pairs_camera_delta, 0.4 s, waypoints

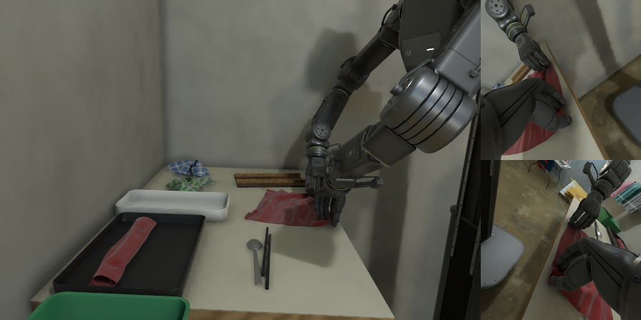R 249 109 1101, -2 97 23, -17 22 -96, 23, tips 12 21 104, 18 57 105, 3 58 105, -11 57 102, -23 59 92. L 241 156 909, -3 97 24, 3 24 -97, 23, tips 12 -22 105, 18 -57 106, 3 -57 105, -11 -58 102, -23 -59 92. Base. Camera 373, 2 -97 -24

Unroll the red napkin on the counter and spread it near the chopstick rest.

R: position x=+1 y=-1 z=+4 grip=+12 thumb thumb_x=+0 thumb_y=-7 thumb_z=+0 index index_x=+0 index_y=+5 index_z=+0 middle middle_x=+0 middle_y=+5 middle_z=+0 ring ring_x=+0 ring_y=+6 ring_z=+0 little little_x=+0 little_y=+7 little_z=+0 | L: position x=+0 y=+1 z=-5 rotation rx=-0.4 ry=-0.2 rz=+0.2 grip=+12 thumb thumb_x=+0 thumb_y=+5 thumb_z=+0 index index_x=+0 index_y=-6 index_z=+0 middle middle_x=+0 middle_y=-6 middle_z=+0 ring ring_x=+0 ring_y=-5 ring_z=+0 little little_x=+0 little_y=-5 little_z=+0 | base forward=+0 left=+0 turn_left=+0.0
